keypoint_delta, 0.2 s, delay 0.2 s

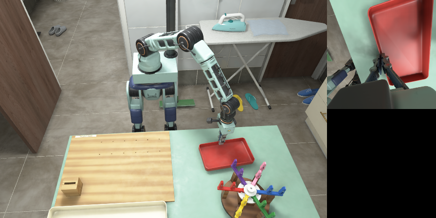R 291 1095 757, 0 100 0, 17 -1 -99, 2. Base. Camera 1131, -2 74 67, 100 2 0

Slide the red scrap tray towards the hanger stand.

R488500493494500530504500471 B500500500
